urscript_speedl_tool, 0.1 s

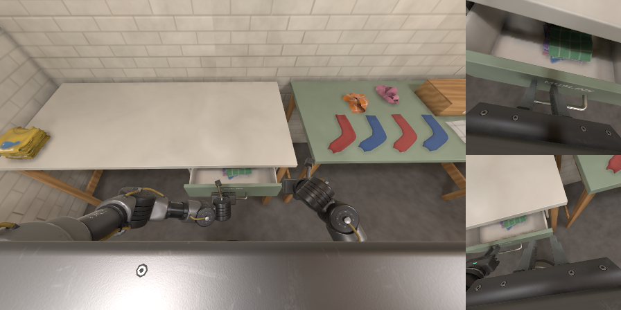R 226 632 285, 0 83 56, 100 0 0, 27. L -44 850 324, -1 77 63, 100 0 1, 27. Base. Head 0 57. Camera 1593, 0 84 54, 100 0 0

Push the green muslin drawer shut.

speedl(in_tool([0.000, 0.000, 0.000, 0.00, 0.00, 0.00]), a=5) # right
rq_move(192) # right
speedl(in_tool([0.080, -0.001, 0.070, 0.00, 0.10, -0.05]), a=5) # left
rq_move(194) # left
set_base([0.000, 0.000, 0.00])
set_head([0.00, 0.00])
